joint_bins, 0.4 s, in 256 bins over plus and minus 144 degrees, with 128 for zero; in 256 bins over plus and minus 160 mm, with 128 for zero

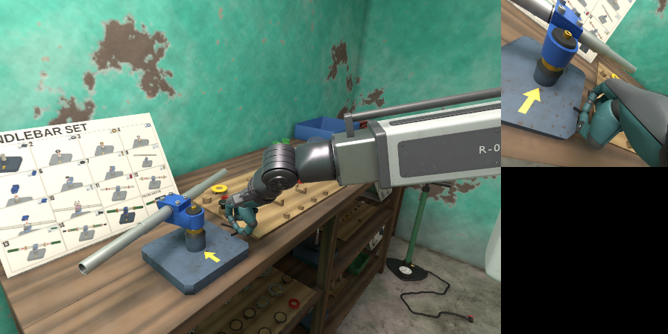R joints -44 76 43 -31 -51 56, 524 373 38, 0 0 -100, 100 4 0, 0, tips 18 39 104, 21 52 103, 7 32 71, -8 28 65, -17 31 57. Torso joints 687. Base. Camera 16 683 433, 78 -52 -36, -55 -84 2

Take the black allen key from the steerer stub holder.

126 128 136 125 124 135 0 128 128 128 128 128 128 128 128 128 128 128 128 128 128 128 128 128 128 128
